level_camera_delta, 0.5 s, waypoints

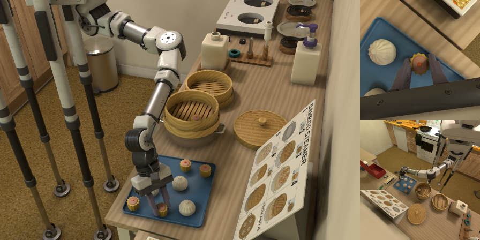R -81 943 725, 25 89 -38, -83 -1 -56, 32. Base. Camera 972, -2 64 77, 100 3 0

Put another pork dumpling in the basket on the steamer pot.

R520440540500499500498 B500500500
